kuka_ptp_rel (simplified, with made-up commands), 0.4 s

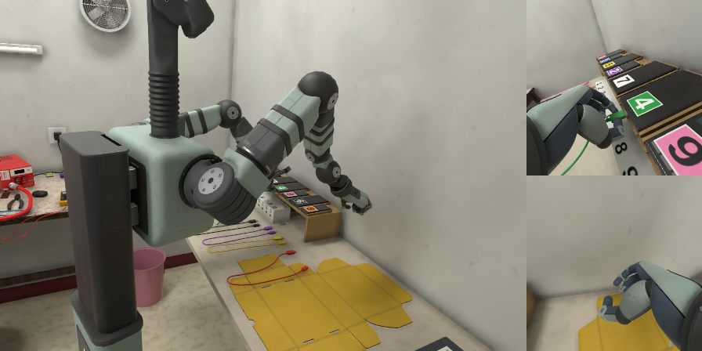R joints 137 5 19 108 36 13 64, 594 -200 201, 41 28 -87, 57 -82 0, 14, tips 14 21 90, 14 58 92, 5 36 62, -9 34 55. L joints 110 -7 19 79 54 8 84, 642 221 107, 55 -3 -83, -20 -98 -9, 2, tips 13 -28 91, 15 -48 92, 6 -38 52, -9 -36 47. Torso joints 748. Base. Camera -311 -718 647, 65 68 -33, 74 -67 8

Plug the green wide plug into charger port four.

R: PTP_REL {A1 0.08, A2 0.08, A3 -0.03, A4 0.13, A5 -0.03, A6 0.07, A7 -0.01}
R: GRIP(14.1)
L: PTP_REL {A1 3.82, A2 6.42, A3 1.64, A4 -0.01, A5 -8.33, A6 -9.07, A7 -8.78}
L: GRIP(0.0)
